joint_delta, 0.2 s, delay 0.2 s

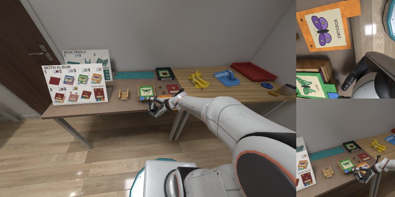R joints -1 -10 140 54 45 66, 532 186 63, 58 80 -13, -8 -11 -99, 4, tips 21 48 177, 22 85 178, 9 61 104, -14 57 93, -31 57 83. Torso joints 304. Base. Camera 22 161 594, 71 4 -70, 6 -100 0

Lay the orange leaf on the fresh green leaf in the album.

R499490505493499506501t500500500i500501501m500500500r500499500l501499501 B500500500
